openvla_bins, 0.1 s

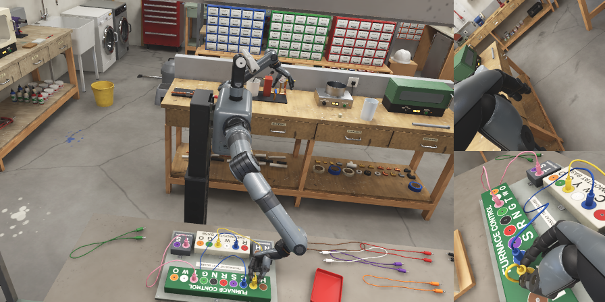R 109 483 1332, -34 91 -24, -74 -10 67, 0, tips 15 36 123, 25 60 125, 6 45 63, -14 43 56. L 359 -417 2276, -8 84 53, -99 -11 2, 96, tips 17 13 122, 29 -106 123, 6 -107 125, -18 -107 121. Base. Camera 1185, 8 -84 -53

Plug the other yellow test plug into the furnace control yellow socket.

128 128 128 128 128 128 0 128 128 128 128 128 128 128 128 128 128 128 128 128 128 128 128 128 128 255 128 128 128 128 128 128 128 128 128 128 128 128 128 128 128
